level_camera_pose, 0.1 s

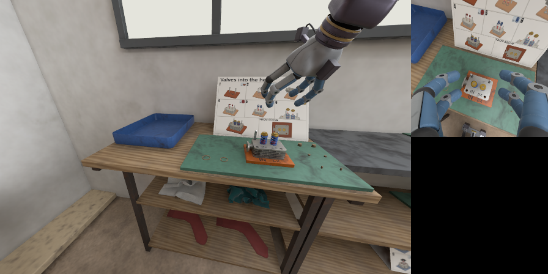R 215 53 397, -10 78 62, 99 0 17, 68, tips 19 -41 145, 18 43 144, -18 42 144, -18 -42 144. Base. Camera 261, 0 40 92, 100 0 0
R554513349490578562599500517068t500500500i500500500m500500500r500500500 B500500500

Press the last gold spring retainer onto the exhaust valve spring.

R554508347496577564600500507070t500499501i500501501m500501501r500499502
